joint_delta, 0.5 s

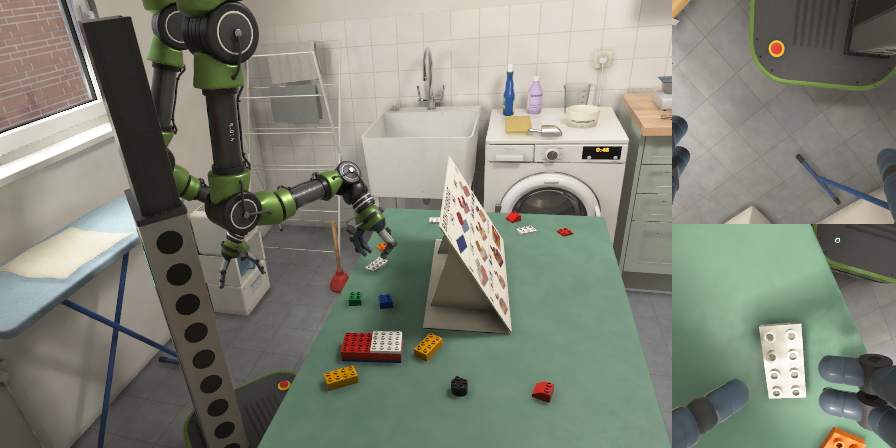R joints -14 -14 104 -44 -85 -94, 388 -232 912, 3 -6 -100, -35 93 -7, 42, tips 0 -30 130, 12 29 131, -12 29 131. L joints 0 -29 79 0 -87 0, 104 220 721, 4 -1 -100, -100 0 -4, 126, tips 0 75 145, 12 -74 147, -12 -74 147. Torso joints 802. Base. Camera -204 -1295 1627, 37 82 -44, 88 -46 -11

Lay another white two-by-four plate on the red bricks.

R500504464498522522501t500499500i500500500m500500500 L499500500500500501500i500500500m500500500 B500500500
